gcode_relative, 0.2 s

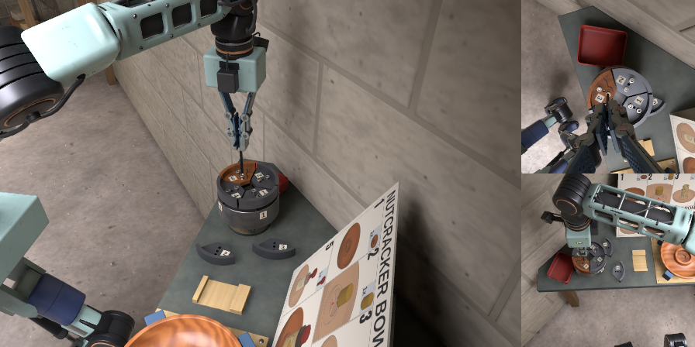R 509 269 200, 0 0 -100, 99 -13 0, 4. Base. Camera 670 -415 674, -14 77 -62, 99 16 -1

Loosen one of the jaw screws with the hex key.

G91 G1 X-0.4 Y0.6 Z0.3 A0.3 B0.2 C-24.9 S0.0
